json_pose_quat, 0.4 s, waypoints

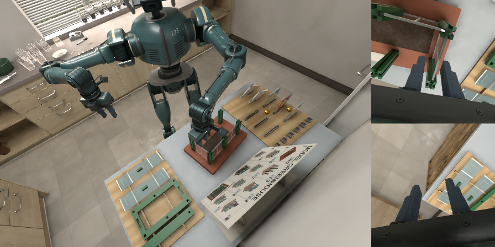R 369 -329 1092, 1 1 -100, 34 94 1, 40. L 566 39 972, 1 0 -100, 55 -84 0, 26. Base. Camera 930 -43 1641, -59 4 -81, 25 96 -13
{"right": {"position": [0.369, -0.329, 1.092], "rotation": [0.002, 0.172, 0.985, 0.004], "gripper": 0.040}, "left": {"position": [0.566, 0.039, 0.972], "rotation": [0.000, 0.959, 0.285, 0.003], "gripper": 0.026}, "base": [0.000, 0.000, 0.000]}

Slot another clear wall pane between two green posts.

{"right": {"position": [0.369, -0.328, 1.093], "rotation": [0.003, 0.172, 0.985, 0.004]}, "left": {"position": [0.545, 0.182, 0.987], "rotation": [-0.002, 0.891, 0.455, 0.002]}}
